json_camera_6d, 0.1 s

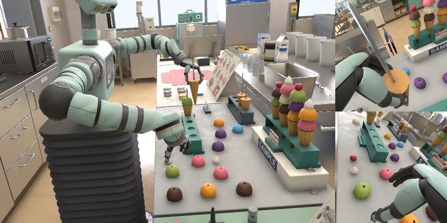R 25 144 945, -19 80 57, 69 -30 66, 63, tips 13 1 105, 18 77 105, 3 77 106. L 127 -139 1330, 12 99 -8, -99 11 -9, 41, tips 13 -10 104, 18 -64 105, 4 -63 105. Base. Camera 1398, -6 -93 -35
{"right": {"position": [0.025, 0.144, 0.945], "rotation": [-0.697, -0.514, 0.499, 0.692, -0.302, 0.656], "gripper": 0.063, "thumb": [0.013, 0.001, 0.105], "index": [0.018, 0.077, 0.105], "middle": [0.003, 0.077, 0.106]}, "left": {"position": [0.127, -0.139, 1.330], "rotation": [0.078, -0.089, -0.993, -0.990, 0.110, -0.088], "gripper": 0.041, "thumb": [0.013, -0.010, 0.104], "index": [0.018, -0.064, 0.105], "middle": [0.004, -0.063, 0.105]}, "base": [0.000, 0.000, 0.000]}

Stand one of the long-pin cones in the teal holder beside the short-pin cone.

{"right": {"position": [0.019, 0.187, 0.912], "rotation": [-0.699, -0.511, 0.499, 0.689, -0.296, 0.662], "gripper": 0.064, "thumb": [0.013, 0.001, 0.105], "index": [0.018, 0.077, 0.105], "middle": [0.004, 0.077, 0.106]}, "left": {"position": [0.101, -0.105, 1.311], "rotation": [0.015, -0.081, -0.997, -0.997, 0.079, -0.021], "gripper": 0.027, "thumb": [0.014, -0.024, 0.103], "index": [0.018, -0.055, 0.104], "middle": [0.004, -0.058, 0.104]}, "base": [0.000, 0.000, 0.000]}
